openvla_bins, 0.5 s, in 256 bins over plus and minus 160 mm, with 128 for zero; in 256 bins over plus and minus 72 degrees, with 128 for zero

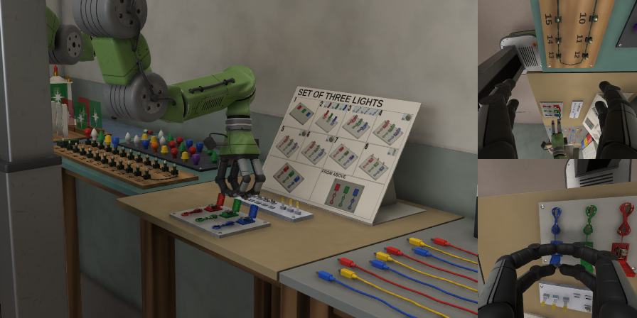R 2 88 1596, 2 100 -3, -60 3 80, 0, tips 18 -7 130, 18 6 130, -18 11 132, -18 -11 132. L -264 -131 1946, 21 97 -10, 82 -12 56, 126, tips 18 74 147, 18 -74 147, -18 -74 147, -18 74 147. Base. Camera 489, 0 -98 -21

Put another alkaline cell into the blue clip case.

127 151 125 127 128 129 0 128 128 128 128 128 128 128 128 128 128 128 128 128 128 128 128 128 128 255 128 128 128 128 128 128 128 128 128 128 128 128 128 128 128
